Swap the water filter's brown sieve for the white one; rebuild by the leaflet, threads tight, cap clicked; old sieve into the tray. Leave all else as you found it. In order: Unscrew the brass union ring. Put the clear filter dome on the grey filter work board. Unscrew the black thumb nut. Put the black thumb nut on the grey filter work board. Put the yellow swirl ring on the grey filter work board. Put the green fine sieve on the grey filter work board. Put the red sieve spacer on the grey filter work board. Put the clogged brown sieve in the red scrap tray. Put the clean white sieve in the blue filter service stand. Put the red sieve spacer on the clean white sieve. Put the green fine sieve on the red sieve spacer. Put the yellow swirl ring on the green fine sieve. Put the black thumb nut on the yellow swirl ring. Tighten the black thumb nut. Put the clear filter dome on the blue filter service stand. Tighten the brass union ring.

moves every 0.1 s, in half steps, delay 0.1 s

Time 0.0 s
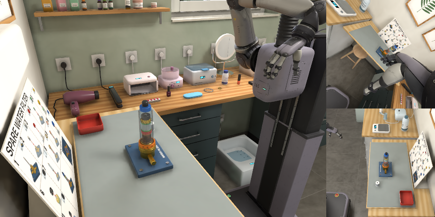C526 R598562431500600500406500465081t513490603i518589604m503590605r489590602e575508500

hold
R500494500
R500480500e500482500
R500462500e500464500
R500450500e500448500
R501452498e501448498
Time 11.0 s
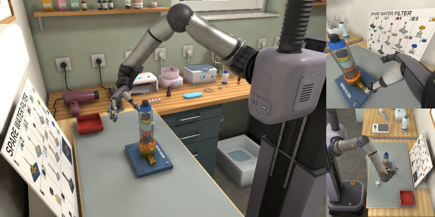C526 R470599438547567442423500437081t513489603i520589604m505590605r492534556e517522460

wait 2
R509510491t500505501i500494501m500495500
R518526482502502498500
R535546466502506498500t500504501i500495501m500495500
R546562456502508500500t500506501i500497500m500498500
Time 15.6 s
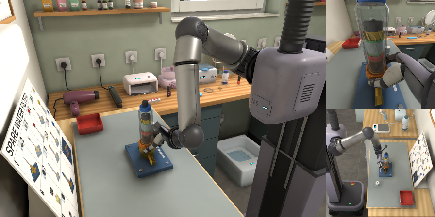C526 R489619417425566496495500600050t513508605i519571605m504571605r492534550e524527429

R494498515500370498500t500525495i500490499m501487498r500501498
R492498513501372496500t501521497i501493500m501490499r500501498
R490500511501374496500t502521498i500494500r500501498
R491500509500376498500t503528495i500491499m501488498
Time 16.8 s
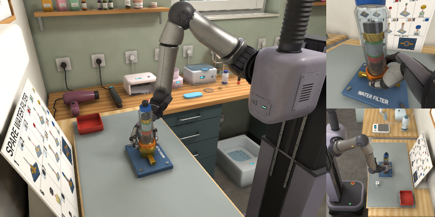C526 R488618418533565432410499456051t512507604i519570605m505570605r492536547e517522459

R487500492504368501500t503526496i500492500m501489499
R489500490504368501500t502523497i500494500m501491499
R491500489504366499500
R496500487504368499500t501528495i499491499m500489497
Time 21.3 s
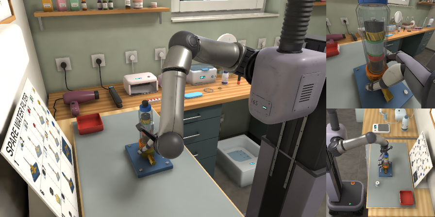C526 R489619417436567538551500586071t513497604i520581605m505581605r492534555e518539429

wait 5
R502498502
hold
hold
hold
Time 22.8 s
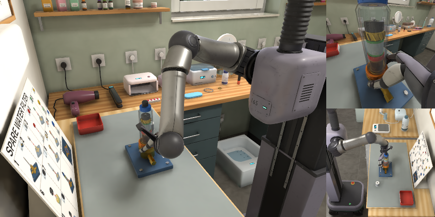C526 R489619417435567537550500587054t513506604i520572605m505572605r492534555e518539429

R503498504500446500500t500517499i499493500m500493499r500500497
R505498509500418500500t501522498i499489500m500489499
R502498512500394500500
R502498516500376500500t501522497i499488499m500487498r500500498
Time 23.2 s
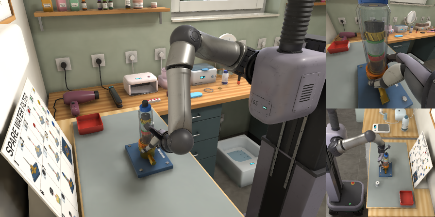C526 R489619417428567520527500596052t513508605i520572605m505572605r492534553e520534430

R500498516500368500500r500500498
R496498516500368500500m500488498r500500498e514442550
R494498513502370498500i499490499r500500498e504454561
R494498511502372498500e494466574
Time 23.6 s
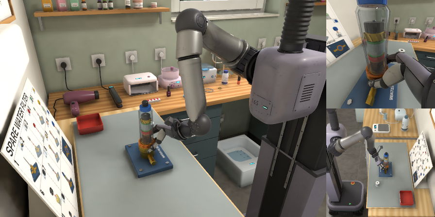C526 R489618418430566471462500592051t512507605i520570605m504571605r492534551e523524435

R493498509500374498500i500492500m501490499r500501498e488474589
R491498507500376500500e484482603
R491498505500376500500e485490615
R490498503500376500500r500501498e487498617
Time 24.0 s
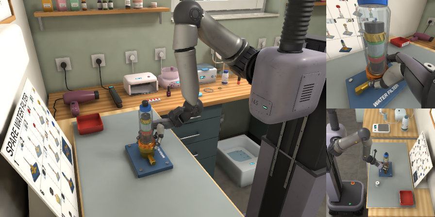C526 R489618418469566432409501542051t511507605i520570606m505571605r492535549e521518451

R488498502500378502500e486508605
R486498502501378504500e484518558
R486498500501376504500e480530515
R486500498503374504500e473544476
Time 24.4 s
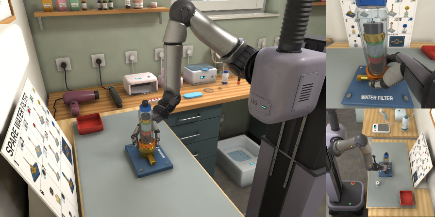C526 R488618418511565425401501486051t511507605i520570606m505571605r492536547e519519463

R487500494504370503500
R487500492504366501500
R489500490504364501500
R492498487504362499500
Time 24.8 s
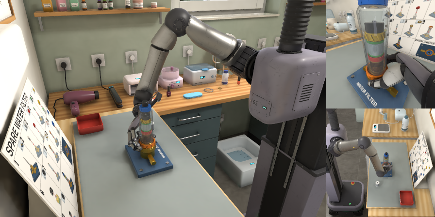C526 R488618418553567448431498428051t513507605i520570606m505570605r492536547e515527457

R496498485502362498500
R498498486502366498500
R500498486502380498500
R502498488500402500500i498490499m500489498
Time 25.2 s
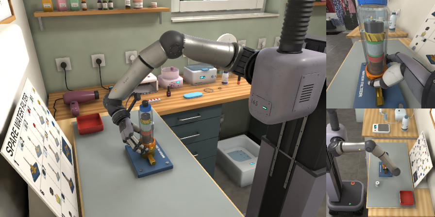C526 R488618417574567497496500400051t514507605i521571606m505571605r492536547e510544446

R501498490500434500500
hold
hold
hold
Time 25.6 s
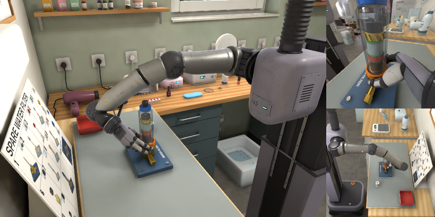C526 R488618417569567528538500407051t514508605i520571606m506572605r492536547e510556439

Rt499522496
hold
R500500500500500500500
hold
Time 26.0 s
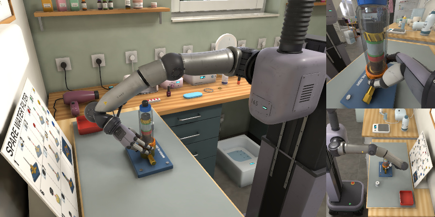C526 R488618417568567530540500408051t514508605i520572606m506572605r492536547e510557439

hold
R500498498
Rt499517498i499491499m500490498
R500498498500504500500t500506500i500496500m500496500
R498498498500510500500t500499500i500501500m500501500
R498498500500530500500t500498500i500502500m500502500
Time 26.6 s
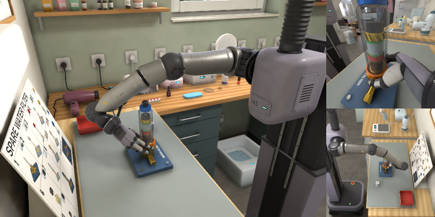C526 R488618417569567529539501408052t513508605i521572605m506572605r492536547e510557439

R497498504500552500500t500497500i499503500m500503500
R499498510500586500500t500496500i499504500m500504500
R500496512498616500500t500490500i499509500m500508500r500499503
R504496515500636502500t500492500i500506500m500506500r500498505e518370575
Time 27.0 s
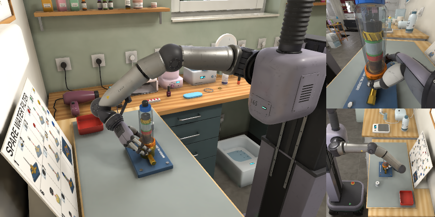C526 R487619417575567502502500400063t513502605i520578606m506578605r492536547e510546444

R508496517500648500500i500503500r500498506
R512496516500650500500t500499500r500499505
R516498514500650498500r500500504
R521500513502642498500
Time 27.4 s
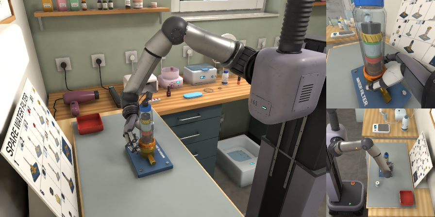C526 R487618418558567453438498421072t513497605i520581606m506581605r492534553e513531454

R523502509503632494500
R525502507503622494500
R524504505501618494500
R520504505503616494500
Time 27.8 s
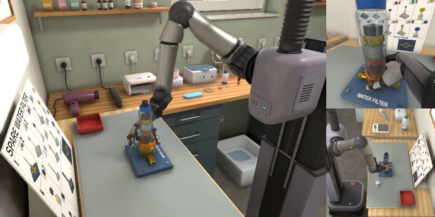C526 R488617417514565426402499480072t513497605i520581606m506581605r492534555e519520464

R518504504504618497500
R516504504504620499500
R516504502504622501500e516510381
R516504498504624501500
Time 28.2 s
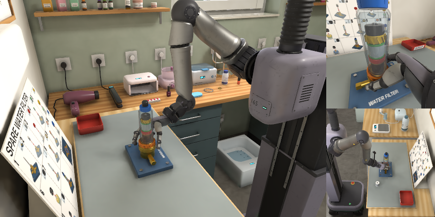C526 R488618417470566431409501540072t513497605i520581606m506581605r492534555e521518453

R515502494502626500500
R514500488502634500500
R514500484500642500500
R513502479500650500500
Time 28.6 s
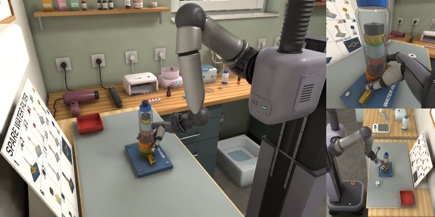C526 R488618418434566465453500588072t513497605i520581606m506581605r492534555e523521438

R513502478498652498500
R509502479498638498500
R508502483499616496500
R506502489498578498500
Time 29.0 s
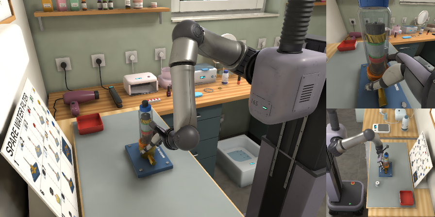C526 R489618417428566521528500596072t513497605i520581606m506581605r492534555e521532430

R505500495500544498500
hold
hold
hold
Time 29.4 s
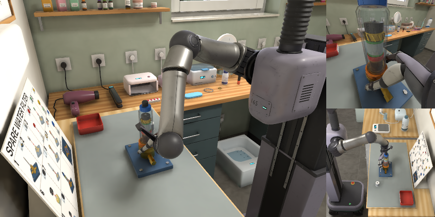C526 R489618417436567539552500586072t513497605i520581606m506581605r492534555e519538428

hold
R500500500498498502500t500502500i500499500m500498500
R500500500498496502500t500510500i500490500m500489500
R500500502498490502500t500511500i500489500m500488500
R502498502500484500500t499511500i500490500m500488500
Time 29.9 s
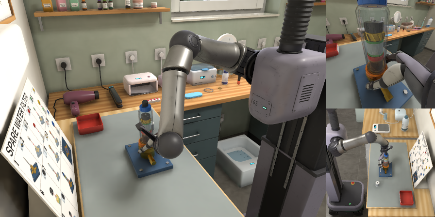C526 R489618417435567537550501586057t513504605i520573606m506574605r492534555e519538428

R503498504500466500500t499502500i500501500m499500500
R503498506500446500500t500506500i499499500m500497499
R503498508500416500500t501515500i499495500m500493499r500500498
R502498512500394500500t501521498i499491500m500489498
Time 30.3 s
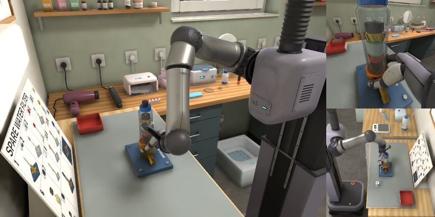C526 R489618417430567525534501594055t513506605i520573606m505573605r492534555e520535429

R502498516500376500500r500500497
R500498516500368500500t501520497i500490499m500487498e519434541
R498498516500368500500r500500498e514442550
R496498516500368498500t503521497i500492499r500500498e504454563
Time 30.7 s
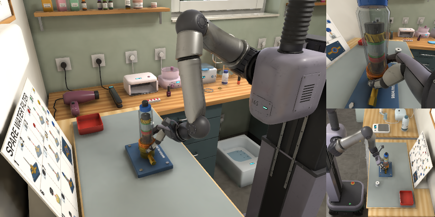C526 R489618418428566478471500596051t512507605i520570606m504571605r492534552e523525433

R494498511500372498500t503522497m501489498r500500498e496464576
R493498509502374498500
R493498507500376498500i499494500m501491499r500500498
R491498507500376500500
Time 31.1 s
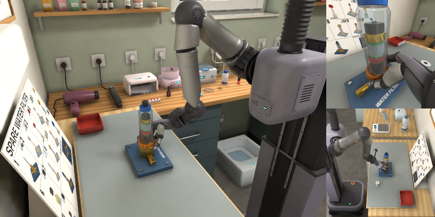C526 R488618418458566438417501556051t512506604i520569605m505570605r492534550e523519443

R489498505500376500500e484500621
R489498505500380502500m500489498r500501498e485510613
R485498504501380504500e485518569
R486498502501378504500e479528519
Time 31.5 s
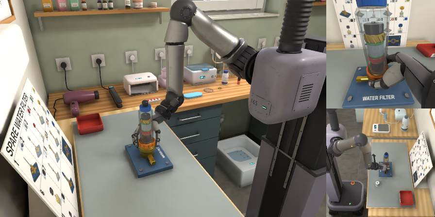C526 R488618417505565424400501495051t511507604i519570606m505572605r492534548e520519461

R484498500503372504500e471544474
R484500496504368503500t504522498r500501500
R487500494504364501500
R489498490504362499500
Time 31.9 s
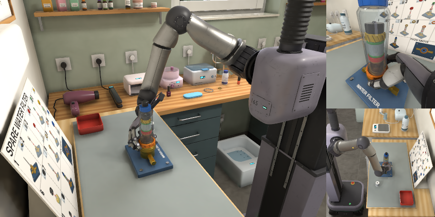C526 R488618417548566443425498434052t514506605i519570606m505570605r492535547e516524461

R491498489504362499500t500522497
R494498487504362499500
R496498485502366500500
R498498486502380500500
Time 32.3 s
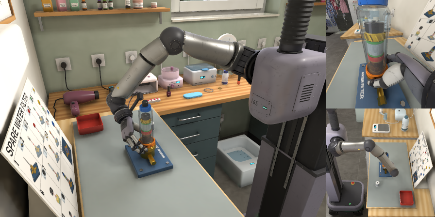C526 R488618418574567490487500401052t515507605i520571606m505572605r492536547e511539449

R500496488502400500500
R501496490502434498500t498520498i499490499
hold
R499498496
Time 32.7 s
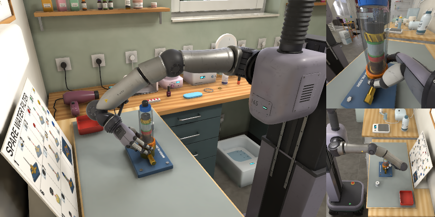C526 R488618417569567528536501407052t514508605i520571606m506572605r492536547e510555440

hold
hold
hold
hold
R500500500
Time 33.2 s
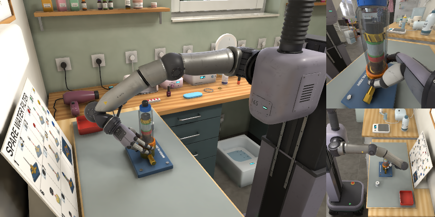C526 R488618417568566531540501408052t514508605i520571606m505573605r492536547e510557439

hold
hold
hold
R498498498500504500500t499516498i499492499m500489498
R496498497498512500500t499506500i500497500m500496500
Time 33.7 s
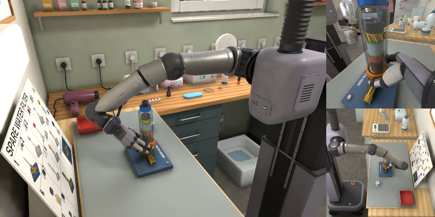C526 R488618417568566531540501408051t514508605i520572606m505573605r492536547e510557439

R496498501498532502500t500499500i500501500m500501500
R496498503498556502500t500498500i500502500m500502500
R497498508500590502500t500497500i499503500m500503500
R498496512500618500500t500496500i499503500m500504500
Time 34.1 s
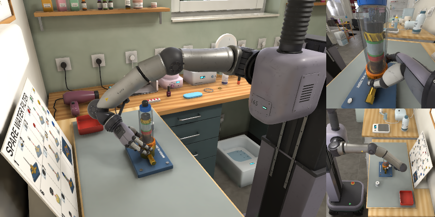C526 R488618418572567518523501403056t514506605i521574605m506575605r492536547e510553441

R502494514500640500500t500492500i499508500m500506500r500499503e520370577
R508494515500648500500t499493500i500506500r500499504e531370587
R512496514498652500500r500499504e540380592
R517498512500650498500r500499505
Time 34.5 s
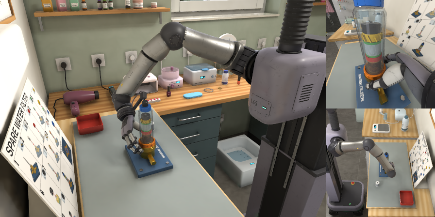C526 R487618418566567465454499411070t513499605i520581606m506581605r492535550e512535451

R521500513500642498500r500499504e542422592
R525502509503630494500e536444565
R525502507503620494500r500500502e526462518
R524504505503616492500e519474462
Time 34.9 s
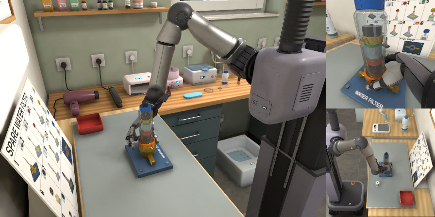C526 R487617418524566428406498467071t513498605i520582605m506581605r492534555e518521465

R520504503503616494500
R516504504504620497500
R516504504504622499500
R516504502504622501500
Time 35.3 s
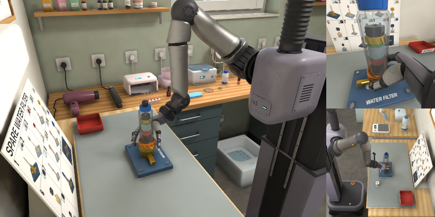C526 R488617417475566429406502534071t513498605i520582605m506581605r492534555e521518453

R516504498504624501500
R515502494504626501500
R514500488502634500500
R514500484500642500500
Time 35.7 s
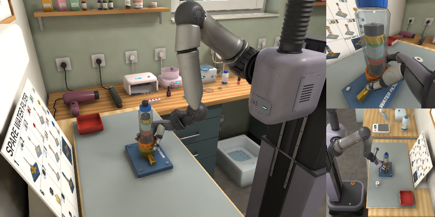C526 R488618418441567455439500580071t513498605i520582605m506581605r492534555e523520441

R513502479498650500500
R511504477498650498500
R509504479498636498500
R508502483499612496500
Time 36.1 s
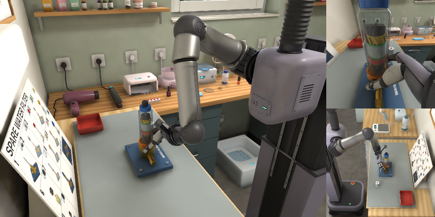C526 R488618418425566508512501599071t513498605i520582605m506581605r492534555e522528431

R506500489500576498500
hold
hold
hold
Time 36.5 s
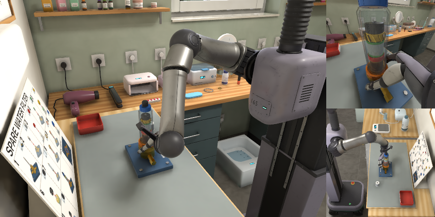C526 R489618417436567537550500586071t513498605i520582605m506581605r492534555e519538428

hold
hold
R502500500500498500500t500502500i500497500m499497500
R504500501500496500500t500510500i500489500m499488500
R504498501500490500500i500489500
